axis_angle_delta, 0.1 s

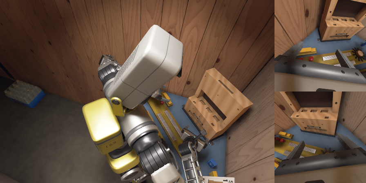R 389 -161 163, 75 30 -59, 37 -93 0, 110. L 389 159 164, 75 -31 -59, -38 -93 0, 110. Base. Camera -68 -329 1018, 27 55 -79, 89 -45 -1

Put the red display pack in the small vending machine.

right position: 0.0 0.0 0.0
left position: -0.1 0.3 -0.1; rotation: 0.05 0.00 1.00 0.3
base: 0.0 0.0 0.0
